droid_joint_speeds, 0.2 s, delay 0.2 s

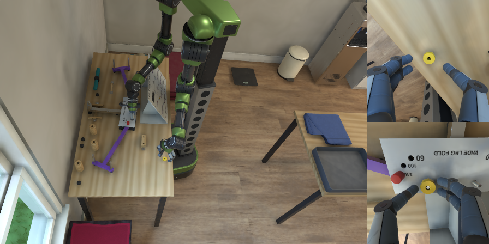R joints -40 -8 87 29 -49 131, 335 44 867, 0 -3 -100, -24 -97 3, 35, tips 0 -27 145, 12 26 147, -12 25 147. L joints 68 -20 95 31 -96 55, 198 381 855, -4 4 -100, 59 -81 -5, 58, tips 0 38 145, 12 -37 147, -12 -37 147. Torso joints 831. Base. Camera 579 1161 2446, -29 -51 -81, -94 31 15

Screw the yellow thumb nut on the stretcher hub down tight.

[0.06, 0.34, -0.37, 0.00, -1.22, -1.55, 0.72, 0.000, 0.000, 0.000, 0.000, 0.000, 0.000, 0.000, 0.000, 0.000, 0.00, 0.00, 0.00, 0.00, 0.00, 0.00, 0.54, 0.000, 0.000, 0.000, 0.000, 0.000, 0.000, 0.000, 0.000, 0.000, 0.000, 0.000, 0.000, 0.00]
